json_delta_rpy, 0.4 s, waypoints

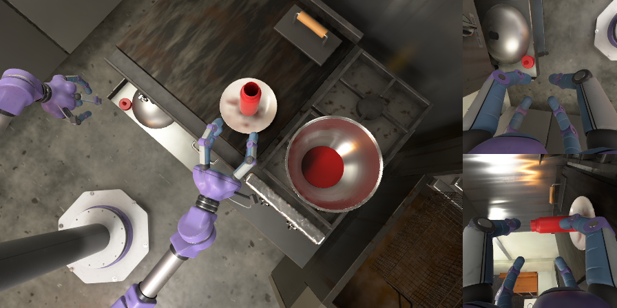R 774 -304 1032, 94 34 0, -25 70 -67, 112, tips 0 -65 179, 66 0 179, 0 66 179, -66 0 179. L 555 205 770, 27 -13 -95, -76 -64 -13, 58, tips 0 39 179, 38 0 179, 0 -39 179, -39 0 179. Camera 655 -412 1888, 9 9 -99, 66 -75 -1

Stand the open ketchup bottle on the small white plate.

{"right": {"position": {"x": -1.3, "y": -0.3, "z": 0.4}, "rotation": {"roll": 0.0, "pitch": -0.2, "yaw": 0.1}, "thumb": {"thumb_x": 0.0, "thumb_y": 0.1, "thumb_z": 0.0}, "index": {"index_x": 0.1, "index_y": -0.5, "index_z": -0.1}, "middle": {"middle_x": -0.5, "middle_y": 0.3, "middle_z": -0.1}, "ring": {"ring_x": 0.1, "ring_y": -0.1, "ring_z": 0.1}}, "left": {"position": {"x": 0.1, "y": 0.0, "z": -0.1}, "rotation": {"roll": 0.1, "pitch": 0.0, "yaw": 0.0}, "thumb": {"thumb_x": 0.0, "thumb_y": 0.1, "thumb_z": 0.0}, "index": {"index_x": 0.7, "index_y": 0.0, "index_z": 0.3}, "middle": {"middle_x": 0.1, "middle_y": 0.1, "middle_z": 0.0}, "ring": {"ring_x": 0.4, "ring_y": 0.0, "ring_z": -0.1}}}
